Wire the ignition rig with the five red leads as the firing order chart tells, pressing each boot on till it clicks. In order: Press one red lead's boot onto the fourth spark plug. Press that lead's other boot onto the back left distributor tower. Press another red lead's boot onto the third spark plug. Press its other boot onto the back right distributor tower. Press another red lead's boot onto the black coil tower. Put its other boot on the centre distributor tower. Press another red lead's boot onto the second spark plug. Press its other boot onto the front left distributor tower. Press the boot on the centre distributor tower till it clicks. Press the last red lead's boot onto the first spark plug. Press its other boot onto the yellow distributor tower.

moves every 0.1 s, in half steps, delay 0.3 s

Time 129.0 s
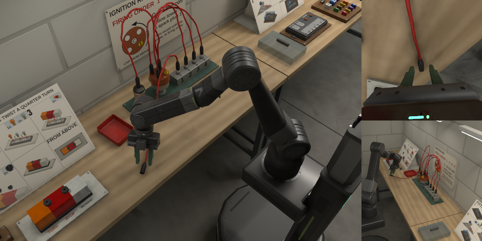C551 R456776422493593464598500481038e538669435

R503504500
hold
R503496500500500500462
hold
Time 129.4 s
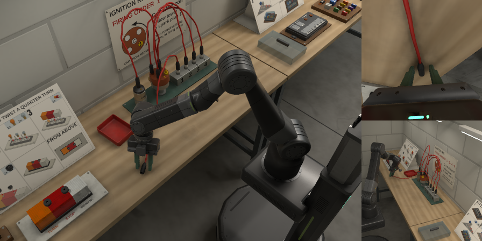C551 R455780421493593464598500481038e535671433

R502498501
hold
hold
hold
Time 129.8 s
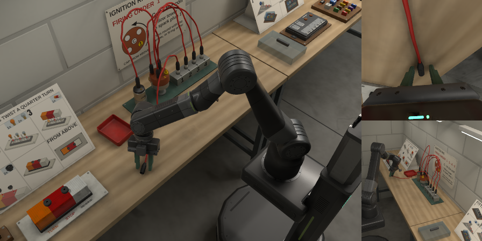C551 R456780420493593464598500481030e535671433

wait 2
R503484502502498504500
R502470504505494507500
R501468508512490514500
R500470510519488521500
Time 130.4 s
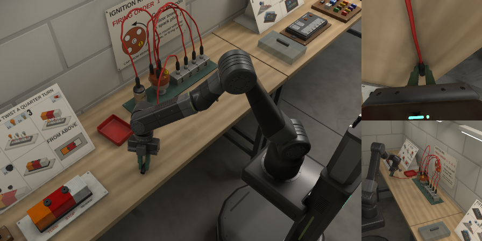C551 R455780421493593464598500481015e535671433

R501468511523486523500
R502466514523484523500
R502462520521482525500
R503458522521482525500
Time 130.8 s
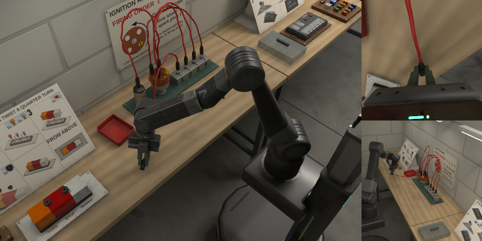C551 R455774422486595471599511488015e541667432

R506454525523482523500
R508450529523482523500
R509446533523482523500
R510442536523482523500
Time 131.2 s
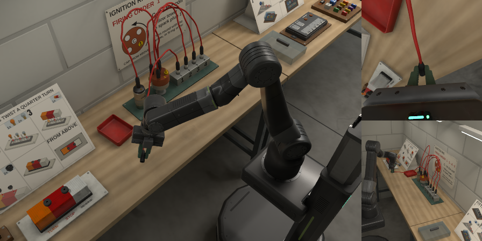C551 R455766426471594484595530504015e551662432

R513436541523480523500
R514432547522480520500
R517428552522480520500
R518426555523480519500
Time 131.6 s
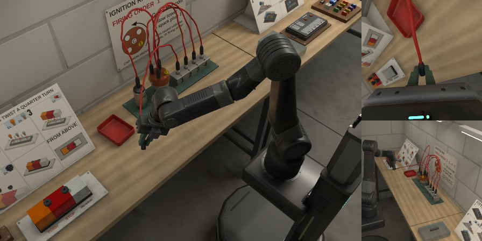C551 R457754433456590495587544524015e564657433

R522426559523480519500
R521426563525480520500
R523428567525480520500
R525432568525480517500
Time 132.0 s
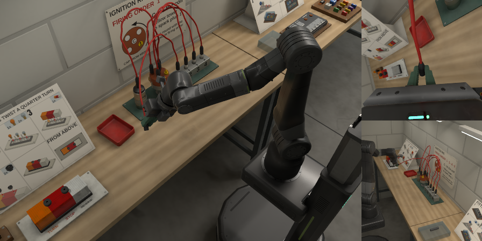C551 R460739444443582501573551545015e578654437

R525438571526480516500
R526442574527480514500
R526452577527480514500
R526460580530482514500
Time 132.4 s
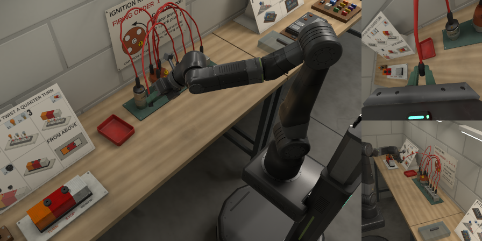C551 R465723459431572506557550566015e592652438

R528470584530484514500
R527480588531486512500
R528494594534488512500
R527510598534490512500
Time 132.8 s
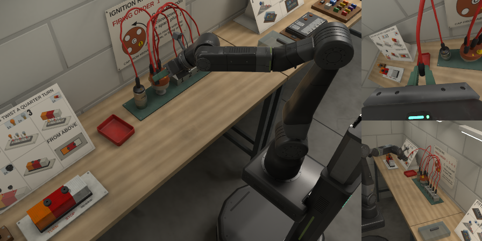C551 R470712476422562509540539583015e600652437

R524528598533494511500
R519544595531496509500
R511558586527500508500
R506568576521502509500
